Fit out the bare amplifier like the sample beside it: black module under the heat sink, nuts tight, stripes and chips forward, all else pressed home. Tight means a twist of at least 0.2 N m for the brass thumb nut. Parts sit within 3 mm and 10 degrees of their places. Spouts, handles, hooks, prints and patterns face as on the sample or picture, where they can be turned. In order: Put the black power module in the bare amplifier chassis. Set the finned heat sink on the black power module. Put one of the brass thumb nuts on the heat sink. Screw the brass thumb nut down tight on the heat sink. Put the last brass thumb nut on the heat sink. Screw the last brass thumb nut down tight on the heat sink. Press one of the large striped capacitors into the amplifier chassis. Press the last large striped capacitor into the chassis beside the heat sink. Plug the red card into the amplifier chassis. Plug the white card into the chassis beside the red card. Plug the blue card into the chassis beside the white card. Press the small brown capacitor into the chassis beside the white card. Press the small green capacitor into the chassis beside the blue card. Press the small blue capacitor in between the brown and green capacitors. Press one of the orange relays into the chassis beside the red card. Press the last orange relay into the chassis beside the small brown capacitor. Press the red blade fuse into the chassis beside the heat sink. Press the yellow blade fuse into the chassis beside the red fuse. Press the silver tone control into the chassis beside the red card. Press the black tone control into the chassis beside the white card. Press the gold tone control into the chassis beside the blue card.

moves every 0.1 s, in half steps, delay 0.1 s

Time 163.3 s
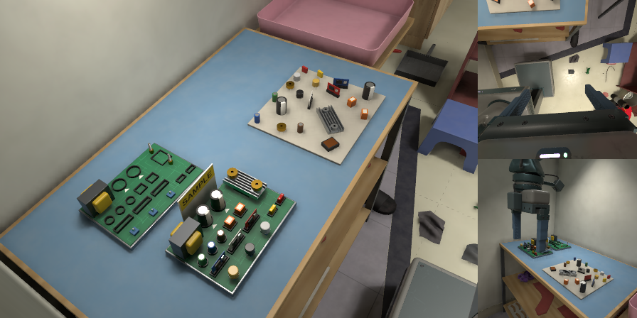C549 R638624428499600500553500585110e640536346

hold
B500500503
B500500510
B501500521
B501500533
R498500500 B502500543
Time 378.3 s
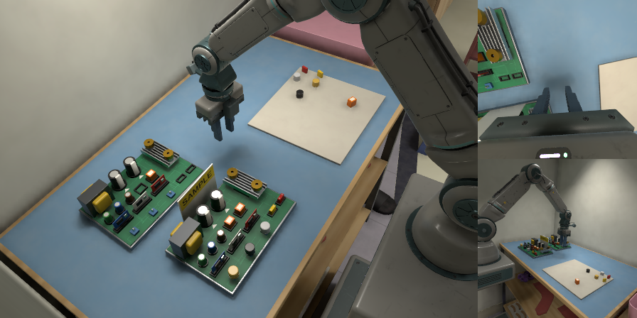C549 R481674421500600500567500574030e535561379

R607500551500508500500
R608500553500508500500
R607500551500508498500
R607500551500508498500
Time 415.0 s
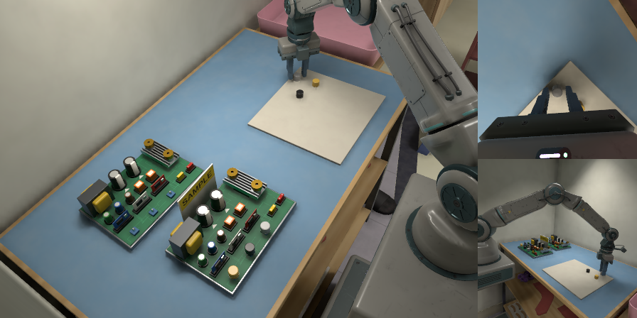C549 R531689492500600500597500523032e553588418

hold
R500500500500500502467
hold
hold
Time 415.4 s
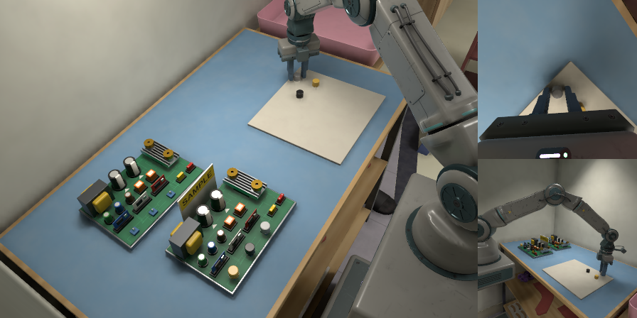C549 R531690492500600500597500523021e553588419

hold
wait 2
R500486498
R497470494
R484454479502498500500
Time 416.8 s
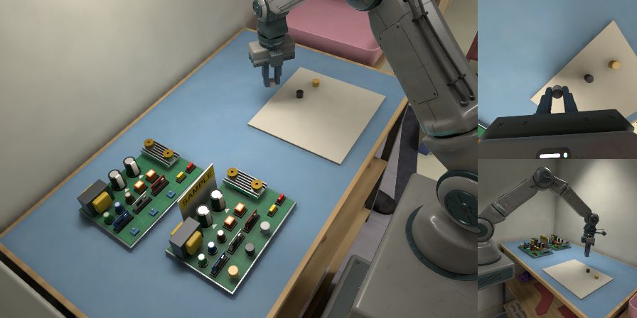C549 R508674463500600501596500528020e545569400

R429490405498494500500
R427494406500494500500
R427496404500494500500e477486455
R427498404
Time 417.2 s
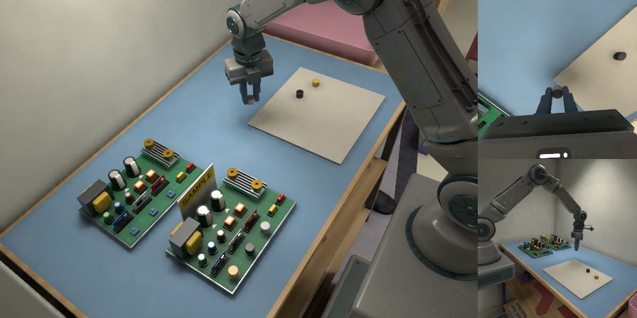C549 R494672445500600501595500532020e540564389

R427498406498496500500
R427502404500494500500
R427504404500494500500
R427506404500496500500
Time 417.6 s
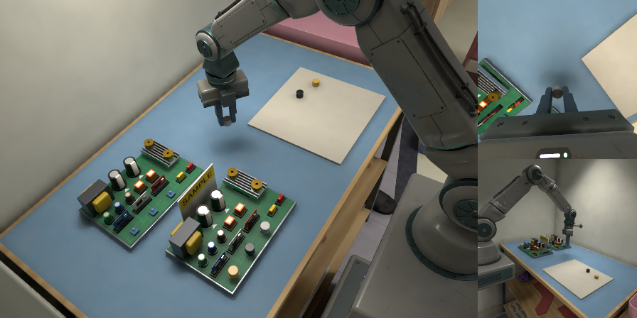C549 R478672425500600500594500535020e534563380

R427506406498496500500
R427508406500494500500
R429510405500494500500
R429512405
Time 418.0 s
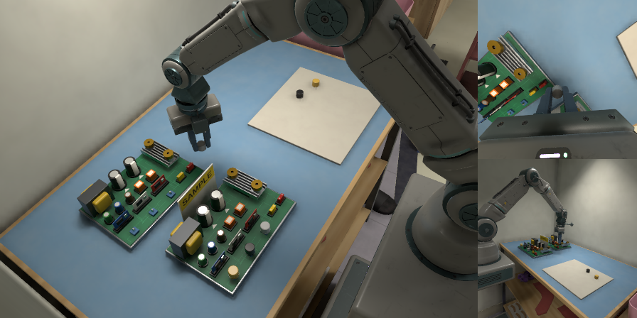C549 R463674406500600500592500538020e527565371

R432516409500496500500
R438518420500496502500
R451522436498496502500
R468524459
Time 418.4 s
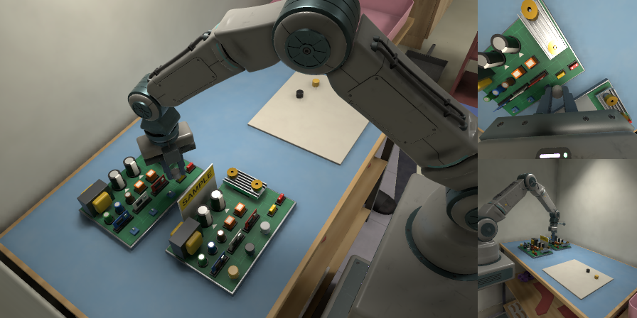C549 R450677389500600500591500541020e519569363

R483526477
R492520491500500500500
hold
R500504500
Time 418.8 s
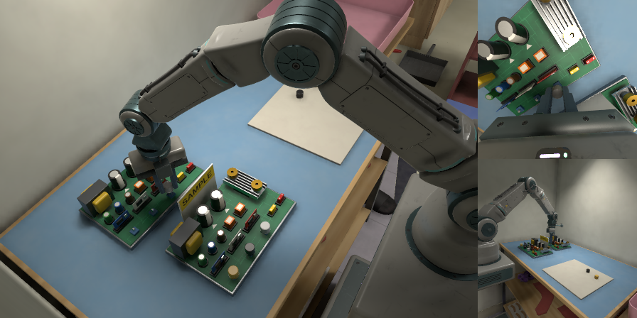C549 R446682385500600500591500542020e515573361

hold
hold
hold
R500506500
R502512500
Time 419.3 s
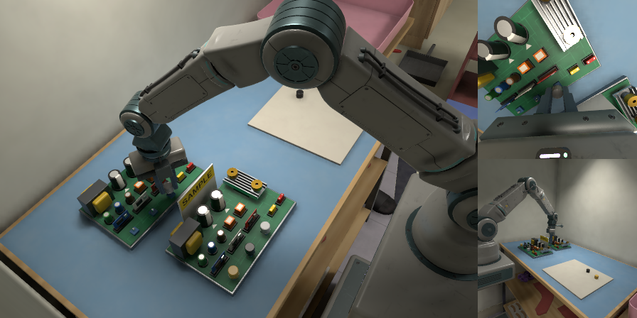C549 R446682385500600500591500542020e515574361

R502516500
R500514500
R500514500
R500512500
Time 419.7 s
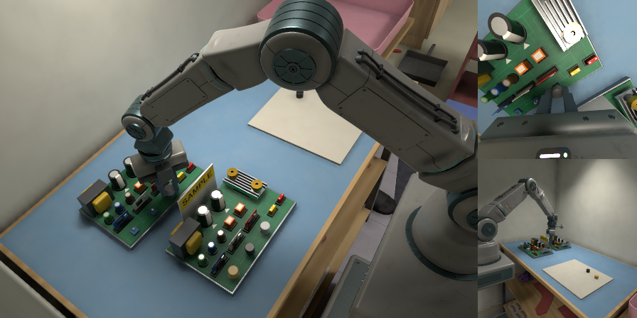C549 R446684385500600500591500542020e514575361

hold
hold
R500512500
R500518500
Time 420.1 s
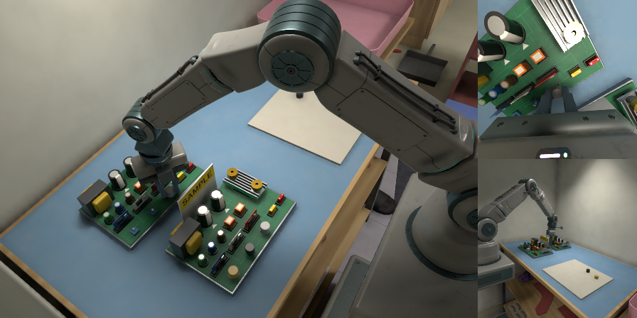C549 R446686385500600500591500542020e513575361

R500526500
R502532500
hold
hold
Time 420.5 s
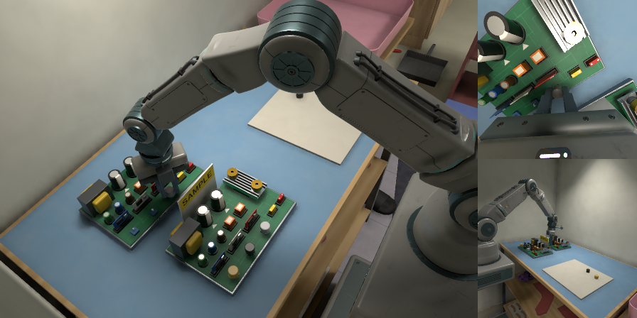C549 R446686385499600500591501542020e513576362

R502518498
R502506498
R502500498
R502498498
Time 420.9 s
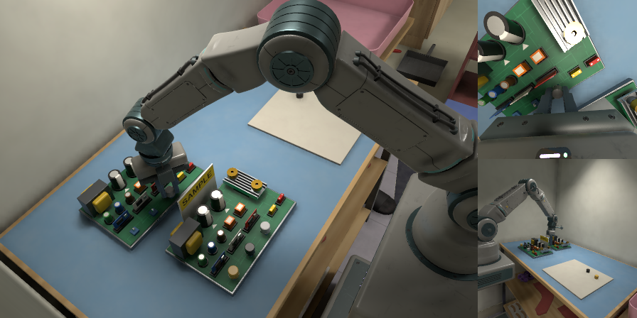C549 R446686385499600500591500542020e513576361

R502496500
hold
hold
R500500500500500500500
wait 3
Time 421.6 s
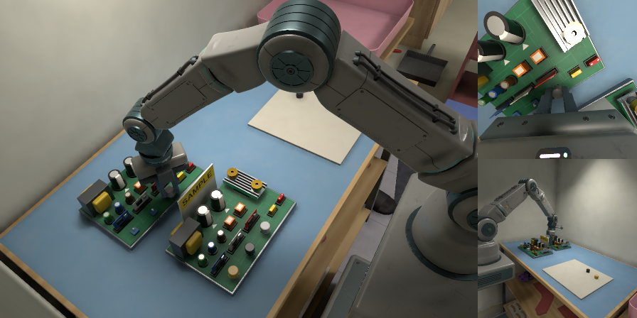C549 R446686385499600500591500542020e513575362

R500500500500500500510
R500500500500500500508
hold
hold
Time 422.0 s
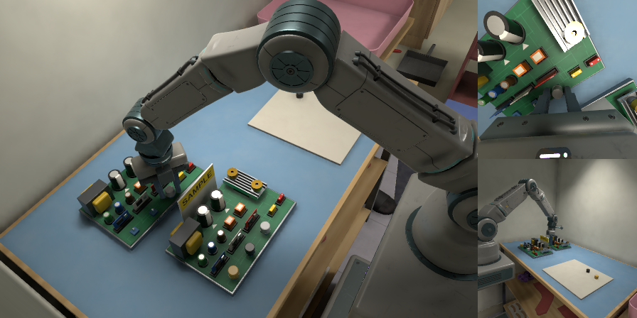C549 R446686385499600500591500542028e513575361

R502494500
R502480502
R510466508
R525456526
R543456547500498498500
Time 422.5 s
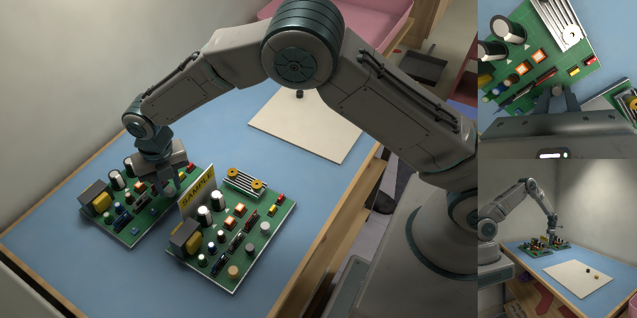C549 R447683385499600500591501542028e515573361

R561462566
R574474578500498500500
R579484583
R579492585500498500505
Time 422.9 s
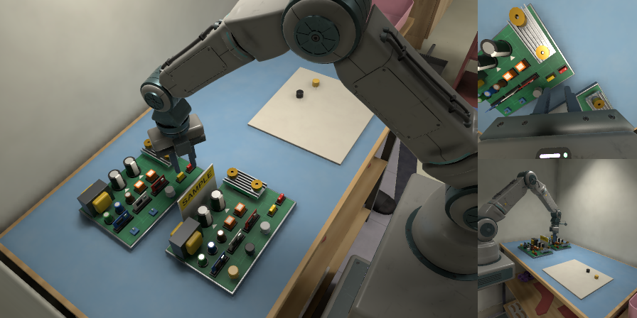C549 R458675397500600500590500543028e523566366

R579498585
R579500585500498498500
R581500584
R579500585502498500500
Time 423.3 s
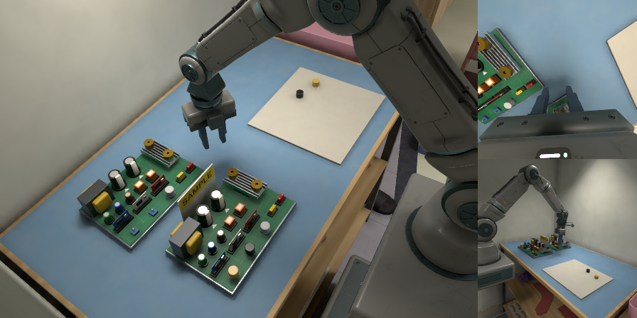C549 R475674414500600500590500544033e532562374

R579500587502498500500
R579500585500498500500
R581502584500498500500
R581502584500498500500
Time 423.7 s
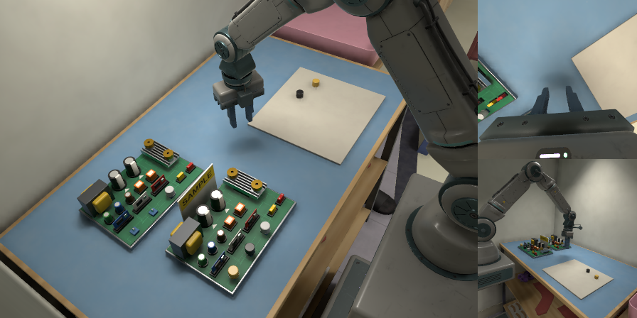C549 R491674431500600500589500545033e539560382

R579504585
R579508585500498500500
R579512585
R579514585500498500500
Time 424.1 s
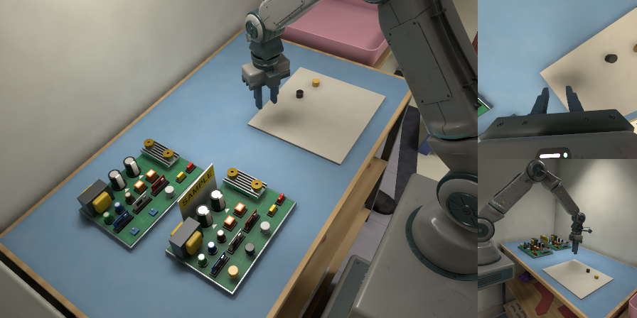C549 R508675448500600500589500546033e547561391

R579516583
R574520578
R564524567502498500500
R546528550
